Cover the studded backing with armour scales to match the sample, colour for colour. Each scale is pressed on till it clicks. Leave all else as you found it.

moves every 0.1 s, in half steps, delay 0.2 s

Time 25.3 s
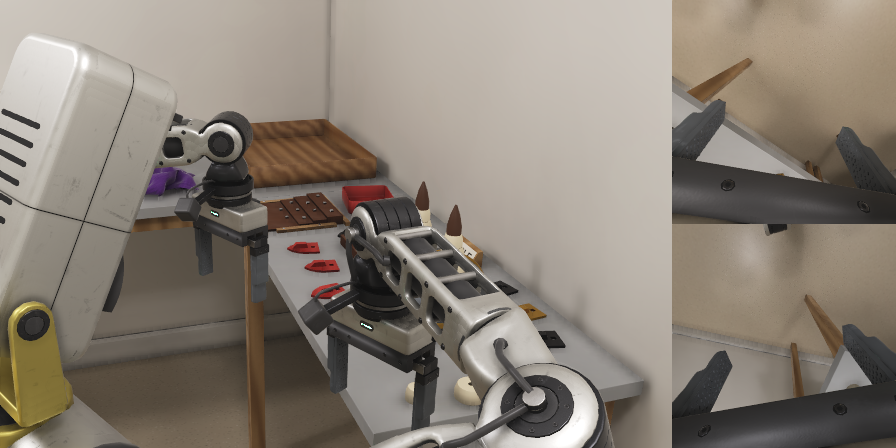C521 R516625431500600500428500569110e542583365 L466620498500600500428500569110e395578499

hold
R500496500 L500496500
R500488500e500488500 L500488500e500488500
R500476500e500474500 L500476500e500474500
R500466500e500464500 L500464500e500462500
R500456500e500458500 L500456500e500458500
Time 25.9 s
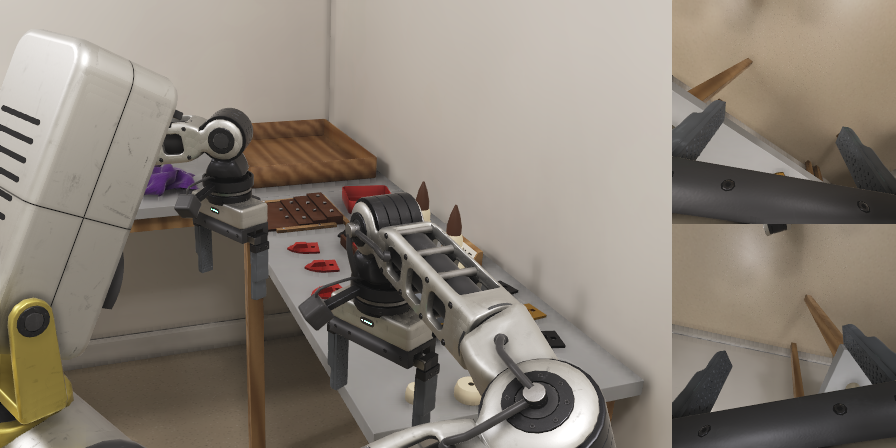C521 R516623431500600500428500569110e542582365 L466619498500600500428500569110e395577499

R500446500e498454502 L500446500e502454498
R500450500e498456502 L500450500e502456498
R500458500e500460500 L500458500e500460500
R500460500e500460500 L500462500e500460500
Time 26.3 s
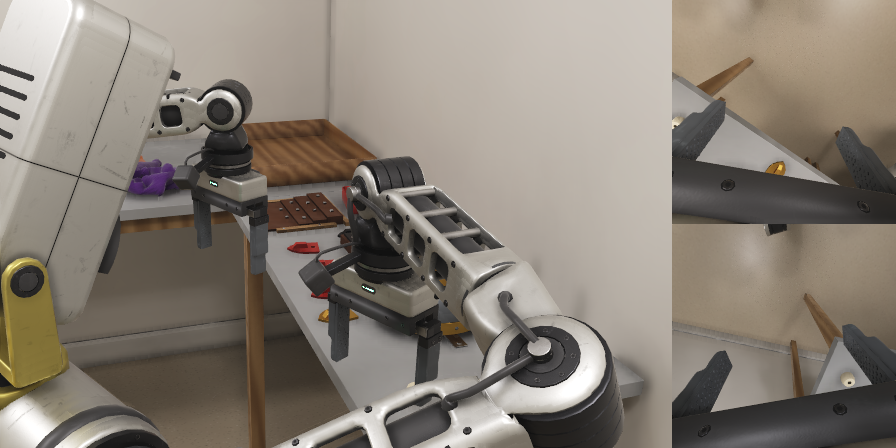C521 R516613431500600500428500569110e542573365 L466608498500600500428500569110e395568499

R500462500e500460500 L500462500e500460500
R500460500e500460500 L500460498e500460500
R500462500e500460500 L500462500e500460500
R500460500e500460500 L500462500e500460500
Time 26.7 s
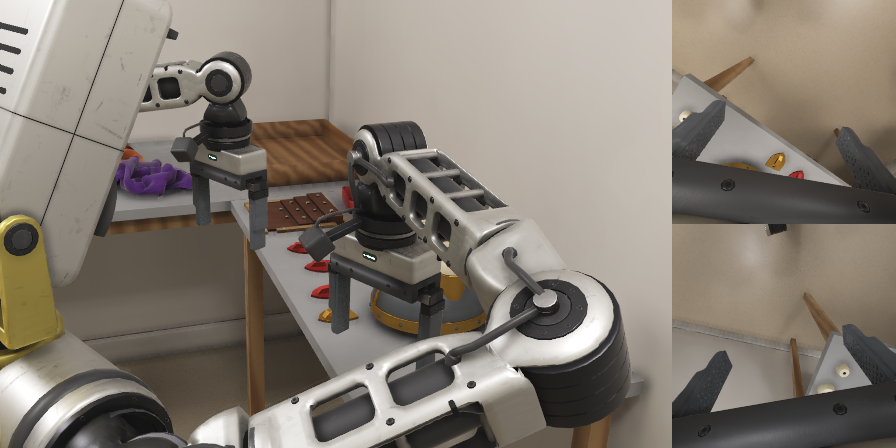C521 R516604431500600500428500569110e541564365 L466600498500600500428500569110e395559499

R500460500e500460500 L500460500e500460500
R500458500e500460500 L500458500e500460500
R500460500e500460500 L500460500e500460500
R500462500e500460500 L500462500e500462502
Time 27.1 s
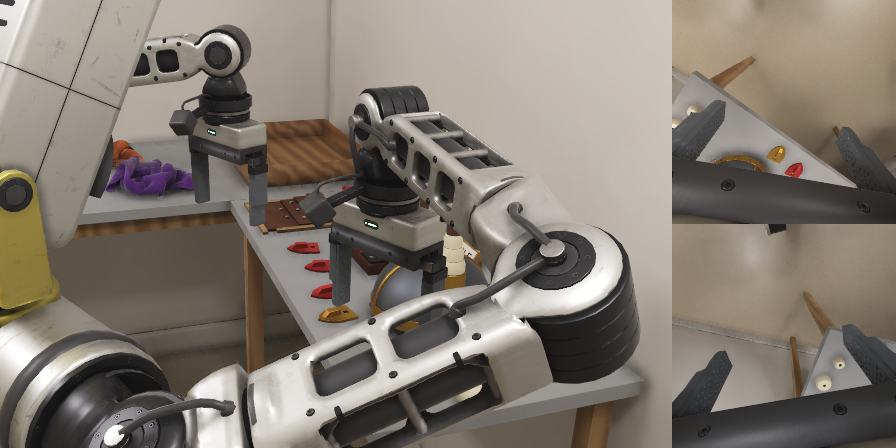C521 R516596431500600500428500569110e542556365 L466591498500600500428500569110e395551499

R500462500e500460500 L500462500e500460500
R500462500e500460500 L500460500e500460500
R500460500e500460500 L500460500e500460500
R500466500e502462500 L500466500e500462502
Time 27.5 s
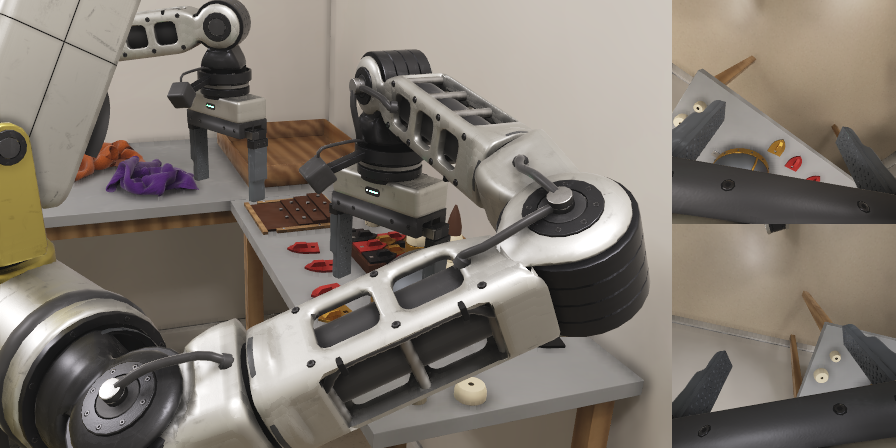C521 R516587431500600500428500569110e542547365 L466582498500600500428500569110e395542499

R500476500e502468500 L500478500e497468503
L500490500
hold
hold
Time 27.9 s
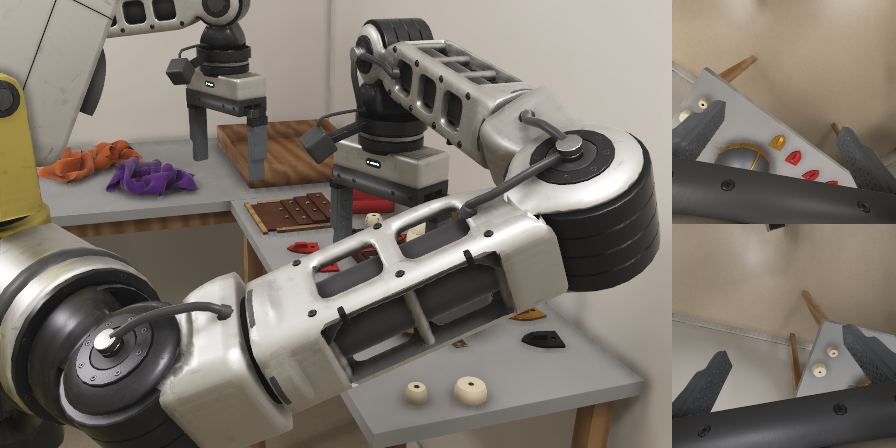C521 R516581431500600500428500569110e542539365 L466576497500600500428500569110e395534499

hold
hold
hold
B500500505
B500500514
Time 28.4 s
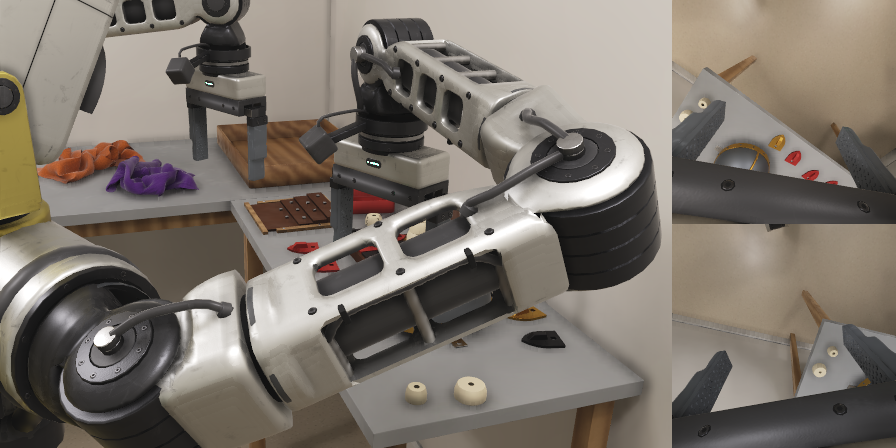C521 R516581431500600500428500569110e542539365 L466576498500600500428500569110e395534499

B500500526
L498500502 B500500538
R498500502 B500500549
B500500558
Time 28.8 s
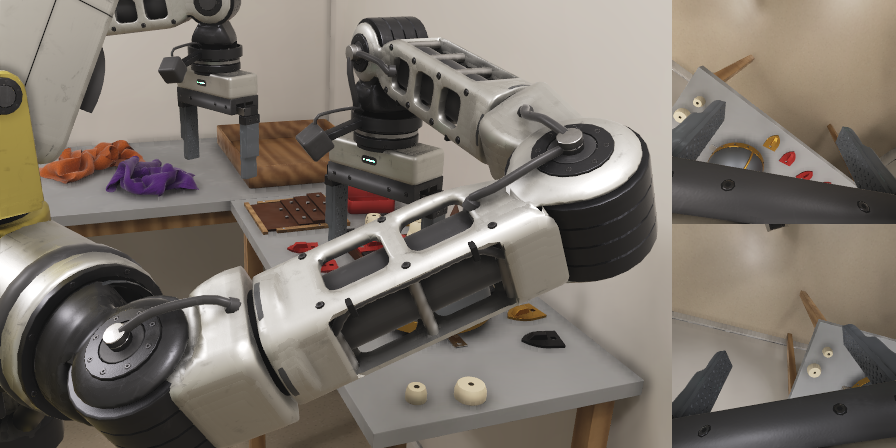C521 R514581434500600500425500566110e543539369 L462576499500600500425500566110e391534498

B500500566
R500498502 L498500500 B500500572
B500500576
B500500578
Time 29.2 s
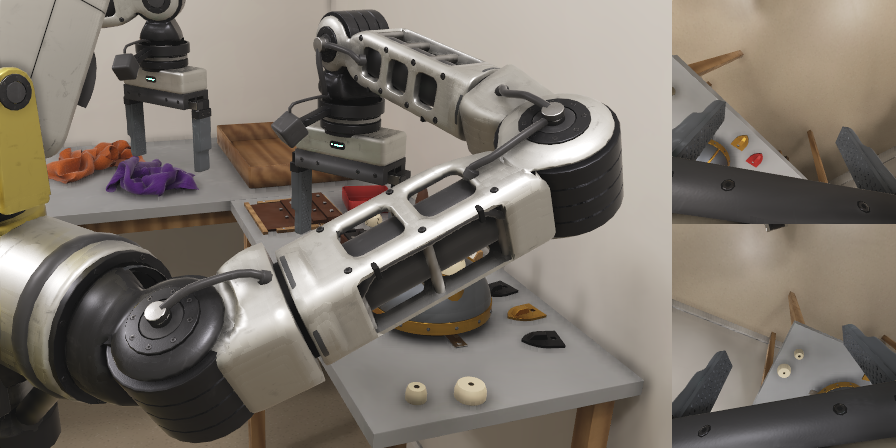C521 R505581449500600500415500553110e544539389 L442576504500600500415500553110e372534491

B500500578
B500500576
B500500572
B500500567
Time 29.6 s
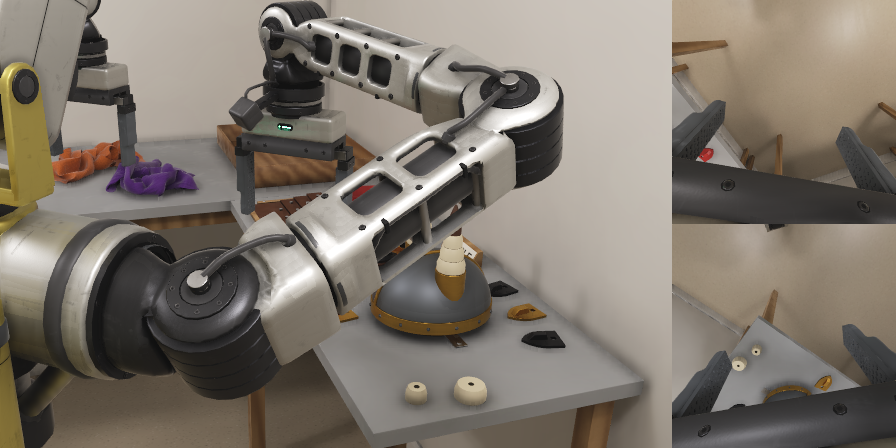C521 R488581465500600500405500532110e540539417 L415576504500600500405500532110e349534476

B500500560
B500500551
B500500541
R502500498 L502500500 B500500529
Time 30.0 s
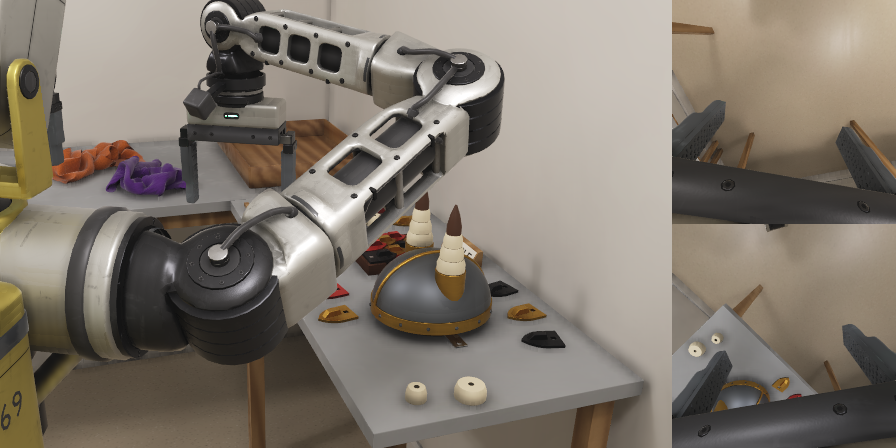C521 R471581476500600500401500512110e531539439 L391576500500600500401500512110e333534458

B500500517
L504500501 B501500506
R502500500 B505500501
B513500499
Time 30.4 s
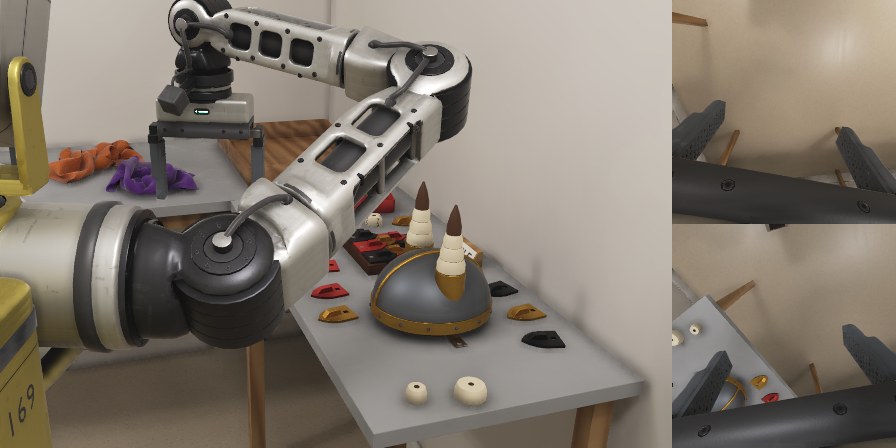C521 R462581480500600500400500503110e526539449 L381576496500600500400500502110e327534450

L499500504 B522500500
B531500500
B538500500
B545500500
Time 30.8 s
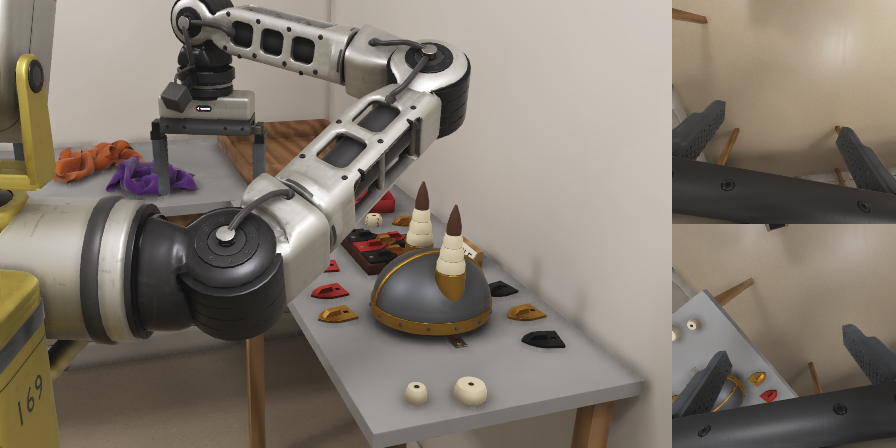C521 R463581485500600500400500503110e526539454 L381576501500600500400500502110e327534455

B551500501
B557500500
B562500500
B565500500
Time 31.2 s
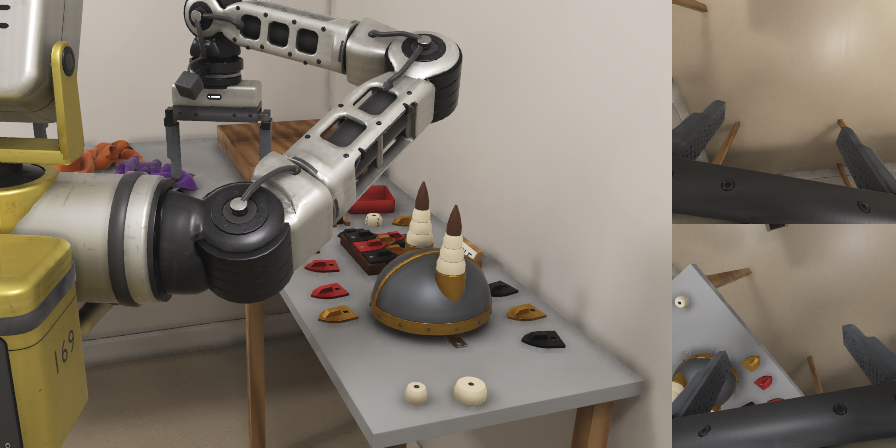C521 R463581504500600500400500502110e527539472 L381576520500600500400500502110e327534473

L500500500 B568500500
B570500500
B572500500
B572500500
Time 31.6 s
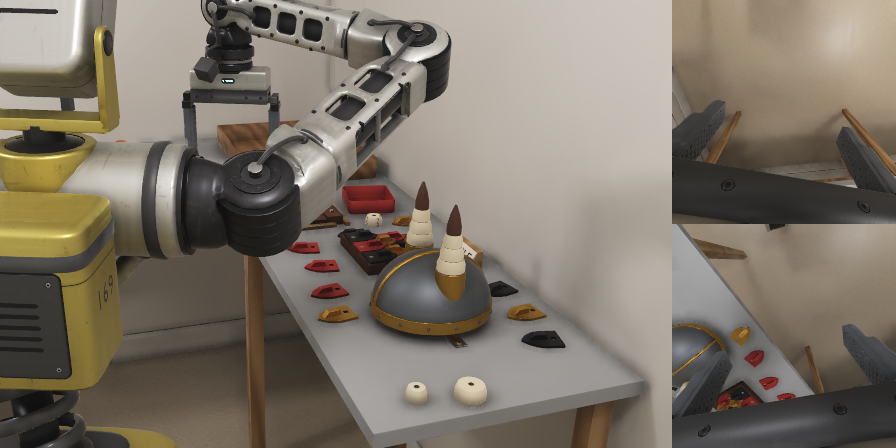C521 R464581532500600500400500503110e527539500 L382576547500600500400500502110e328534501

B571500500
B568500500
B565500500
B561500500
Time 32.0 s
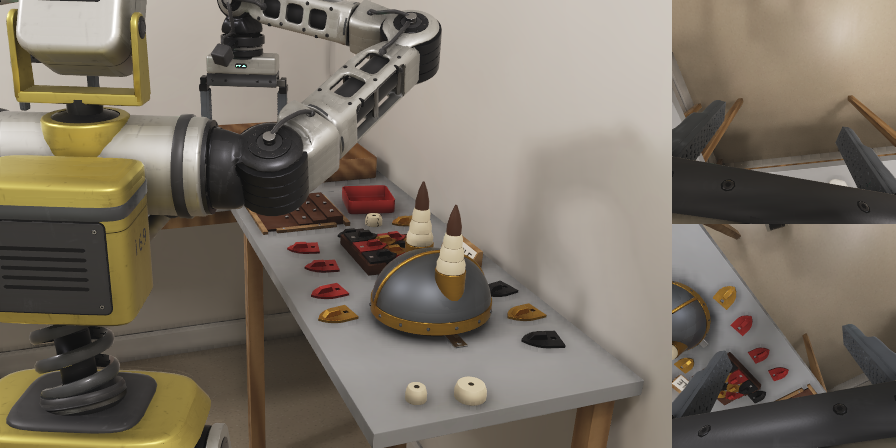C521 R464581563500600500400500503110e528539531 L383576578500600500400500502110e329534532

B557500500
B551500500
B545500500
B537500500
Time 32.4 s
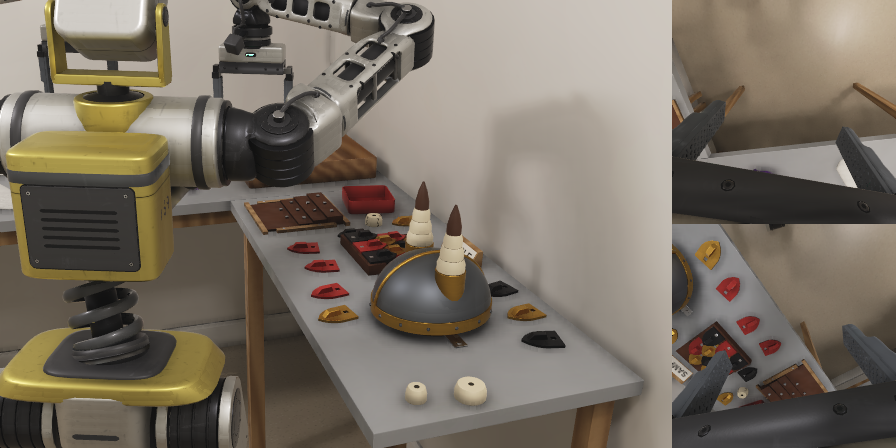C521 R465581590500600500400500503110e529539558 L383576605500600500400500502110e329534559

B530500500
B522500500
B514500500
hold
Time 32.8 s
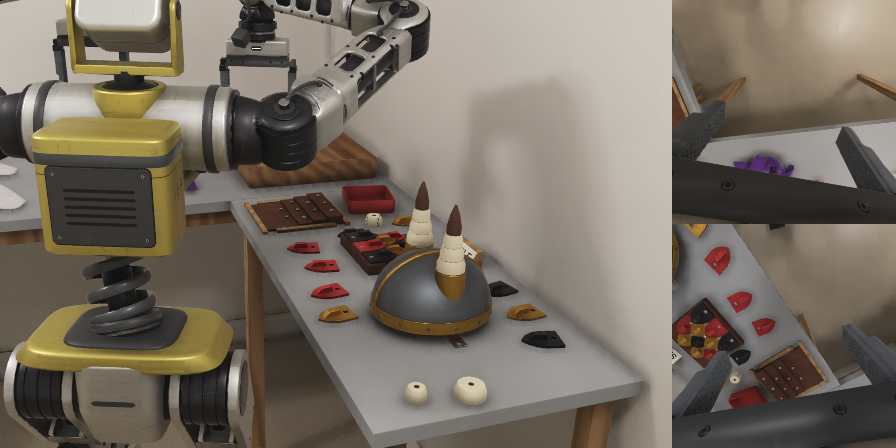C521 R465581606500600500400500503110e529539575 L384576622500600500400500502110e330534575

B500500497
B499500490
B500500482
B501500474
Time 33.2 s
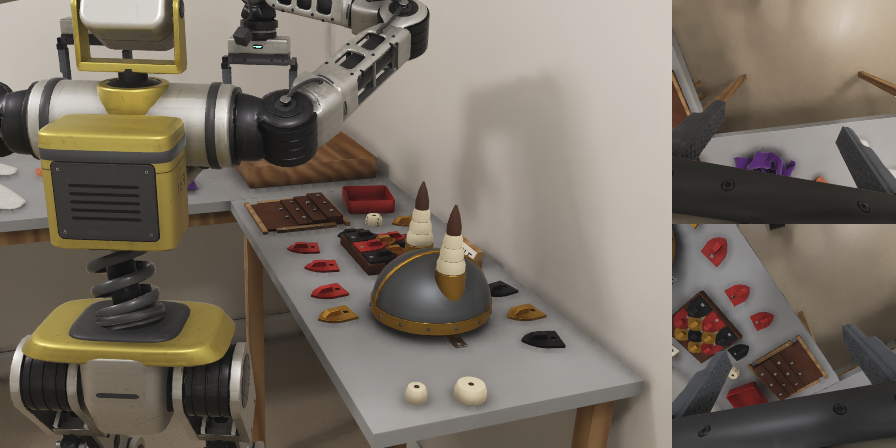C521 R466581610500600500400500503110e529539578 L384576626500600500400500503110e330534579

L502500500 B501500467
R502500498 L502500500 B500500460
B500500453
B500500447
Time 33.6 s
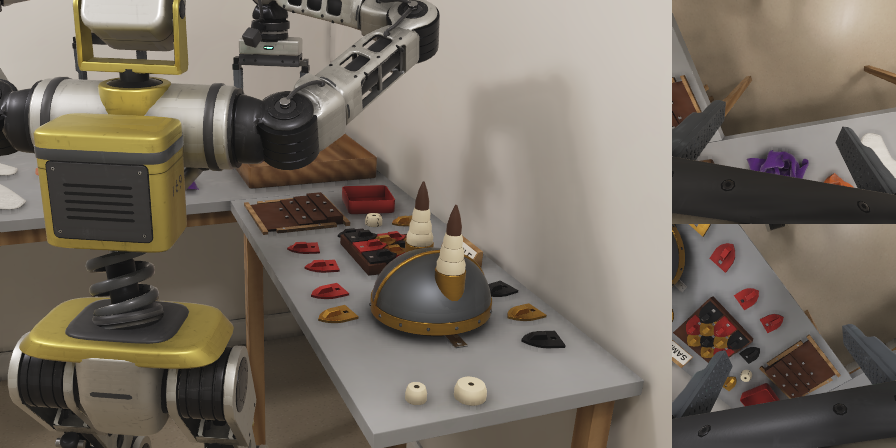C521 R472581607500600500401500510110e534539570 L392576628500600500400500510110e335534586

B500500441
B500500436
B500500431
L502500500 B500500427
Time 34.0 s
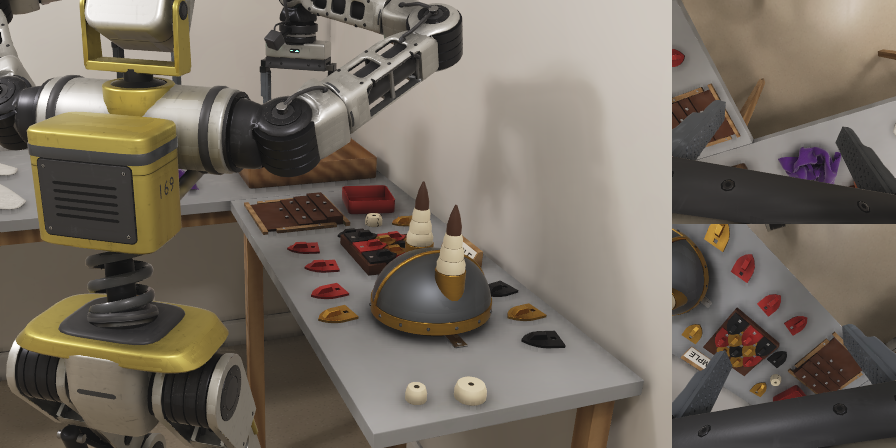C521 R486581599500600500403500525110e541539553 L410576633500600500403500525110e347534600

B500500423
R500500498 B500500421
B500500418
B500500417
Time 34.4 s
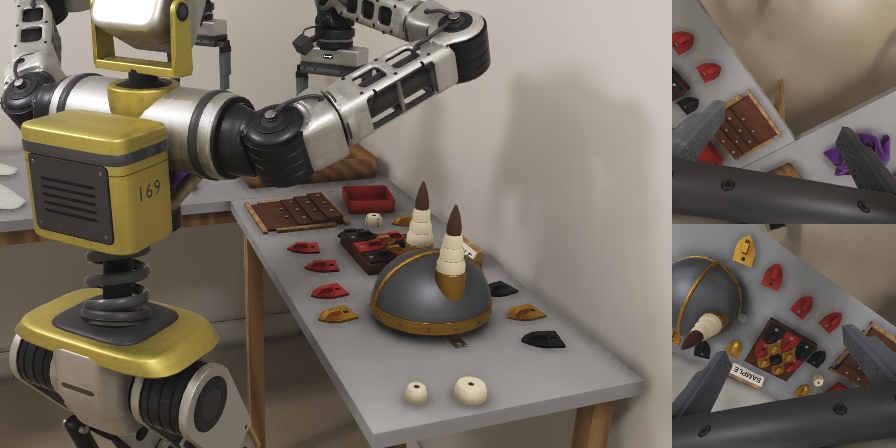C521 R503581584500600500411500546110e546539528 L436576634500600500411500545110e367534615

B500500415
B500500415
B500500416
B500500417
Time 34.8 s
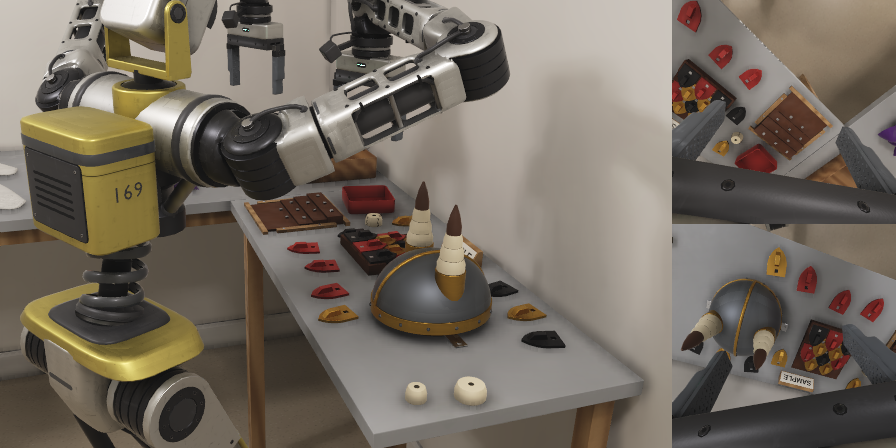C521 R517581563500600500425500566110e546539498 L465576628500600500425500566110e394534627

B500500419
B500500421
B500500424
B500500428
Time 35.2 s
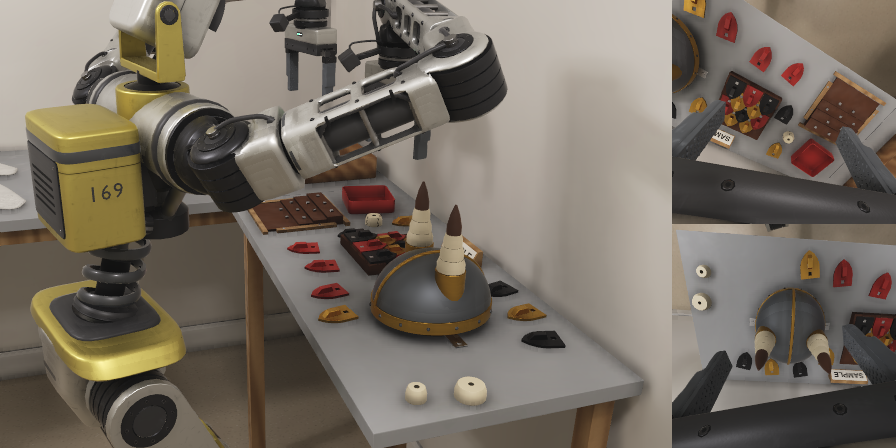C521 R526581540500600500444500583110e538539470 L492576616500600500444500583110e423534632

B500500433
B500500438
B500500443
B500500449
